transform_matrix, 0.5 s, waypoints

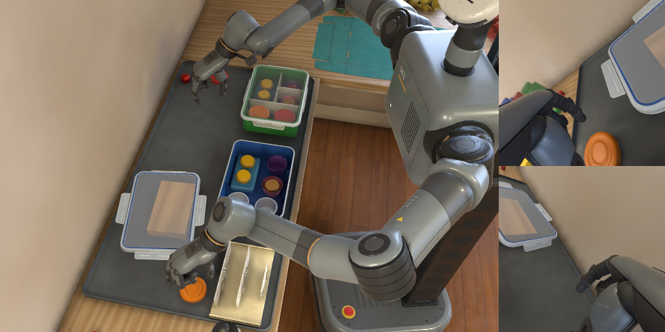R 581 -272 144, 1 0 -100, 97 26 1, 37, tips 17 10 124, 27 83 125, 6 44 75, -13 40 67. L 643 252 52, -1 21 -98, -98 -20 -4, 50, tips 17 -1 123, 28 -92 125, 6 -44 75, -13 -40 67. Camera 549 785 1126, -5 -63 -78, -100 7 0
right matrix: -0.256 0.967 0.008 0.581 0.967 0.256 -0.004 -0.272 -0.005 0.007 -1.000 0.144; gripper: 0.037; thumb: 0.017 0.010 0.124; index: 0.027 0.083 0.125; middle: 0.006 0.044 0.075; ring: -0.013 0.040 0.067
left matrix: 0.208 -0.978 -0.006 0.643 -0.957 -0.204 0.208 0.252 -0.205 -0.037 -0.978 0.052; gripper: 0.050; thumb: 0.017 -0.001 0.123; index: 0.028 -0.092 0.125; middle: 0.006 -0.044 0.075; ring: -0.013 -0.040 0.067

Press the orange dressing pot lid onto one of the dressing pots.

right matrix: -0.259 0.966 0.009 0.581 0.966 0.259 -0.006 -0.272 -0.008 0.007 -1.000 0.144; thumb: 0.017 0.009 0.124; middle: 0.006 0.044 0.076
left matrix: 0.207 -0.978 -0.007 0.640 -0.957 -0.204 0.208 0.255 -0.205 -0.037 -0.978 0.020; gripper: 0.046; thumb: 0.017 -0.005 0.123; index: 0.028 -0.090 0.125; middle: 0.006 -0.044 0.074; ring: -0.013 -0.040 0.066
